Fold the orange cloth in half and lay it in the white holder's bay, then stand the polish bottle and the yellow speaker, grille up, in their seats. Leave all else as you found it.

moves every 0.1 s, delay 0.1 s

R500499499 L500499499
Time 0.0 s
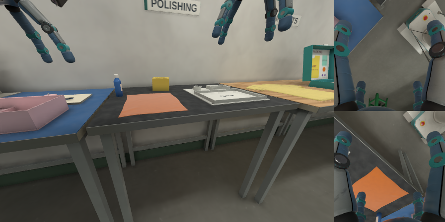C523 R543488322500600499403500474126t500427623i572500623m500572623r428500623e611446299 L437500302500600500596500527126t500573623i573500623m500427623r427500623e381457258 E484523

B501500498
B502500492
B504500483
L501498499 B507499474
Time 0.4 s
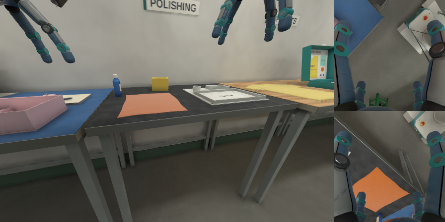C523 R543488322500600499403500474126t500427623i572500623m500572623r428500623e611446299 L437500302500600500596500527126t500573623i573500623m500427623r427500623e381457258 E484523

R502498499 B510499466
L501499501 B512497461
B513496455
B515494451
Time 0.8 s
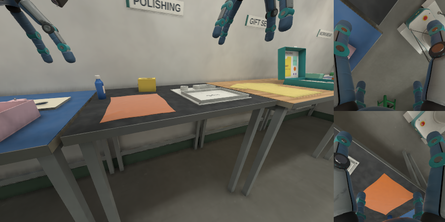C523 R544488322500600499403500474126t500427623i572500623m500572623r428500623e611446299 L437500302500600500596500527126t500573623i573500623m500427623r427500623e382457258 E484523

B518492449
B520490449
B521488448
B522486447
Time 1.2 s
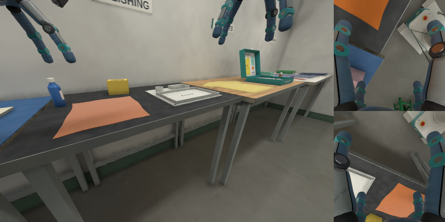C523 R544488322500600499403500474126t500427623i572500623m500572623r428500623e611446299 L437500302500600500596500527126t500573623i573500623m500427623r427500623e382457258 E484523

R501499499 B523483447
L501499500 B525481443
B527479439
B529476438
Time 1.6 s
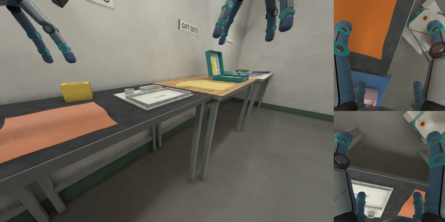C523 R544488322500600499403500474126t500427623i572500623m500572623r428500623e611446299 L438500302500600500596500527126t500573623i573500623m500427623r427500623e382457259 E484523

B529474438
B529472439
B528470442
B527467445
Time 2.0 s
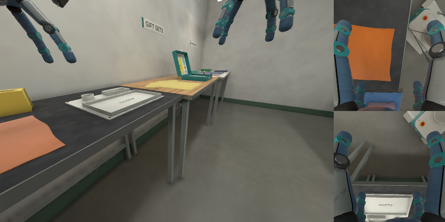C523 R544488322500600499403500474126t500427623i572500623m500572623r428500623e611446299 L438500302500600500596500527126t500573623i573500623m500427623r427500623e382457259 E484523

R501499500 B525465447
B524463451
R500498499 B523461456
B520459461
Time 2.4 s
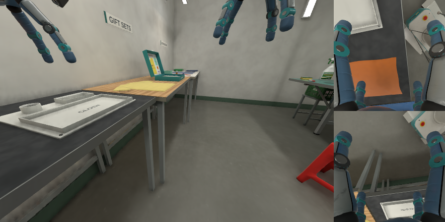C523 R544488322500600499403500474126t500427623i572500623m500572623r428500623e611446299 L438500302500600500596500527126t500573623i573500623m500427623r427500623e382457258 E484523

B518457466
B516455474
B513453481
B510452488
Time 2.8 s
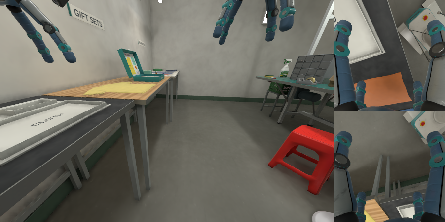C524 R544488322500600499403500474126t500427623i572500623m500572623r428500623e611446299 L438500302500600500596500527126t500573623i573500623m500427623r427500623e382457258 E484523

B507451495
R500498498 B504449503
B502448512
B500448520
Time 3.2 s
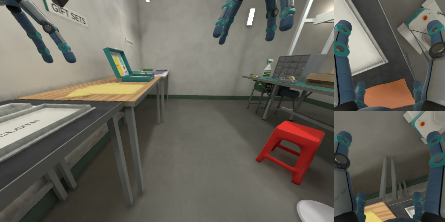C524 R544488322500600499403500474126t500427623i572500623m500572623r428500623e611446299 L438500302500600500596500527126t500573623i573500623m500427623r427500623e382457258 E484523

B499447526
R499499499 B500449526
L500499499 B502450526
R501499500 B505450544
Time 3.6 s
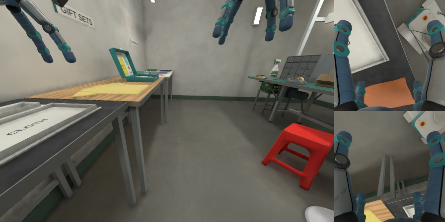C523 R544488322500600499403500474126t500427623i572500623m500572623r428500623e611446299 L438500302500600500596500527126t500573623i573500623m500427623r427500623e381457258 E484523

B507450562
R498498499 L498499498 B508452575
R499499501 B510454582
B512457589
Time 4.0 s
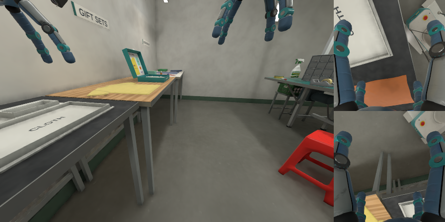C523 R543488322500600499403500474126t500427623i572500623m500572623r428500623e611446300 L437500302500600500596500527126t500573623i573500623m500427623r427500623e381457258 E484523

L499499500 B513459595
R500499499 B515462600
B516465603
R499499500 L499499500 B517469607
